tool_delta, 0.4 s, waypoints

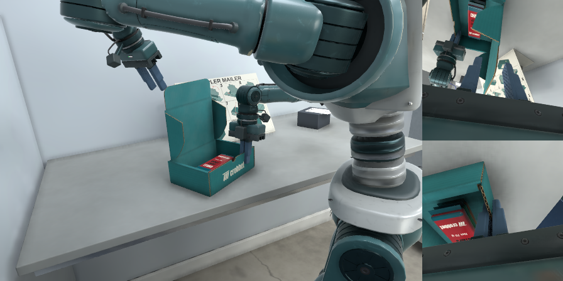R 87 372 860, -9 99 -10, 77 1 -63, 3. L -159 104 801, 31 88 36, -77 1 63, 35. Base. Camera 421, -2 33 94, 100 7 0

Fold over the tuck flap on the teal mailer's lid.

R500500500500500500497 L428504453500529501500
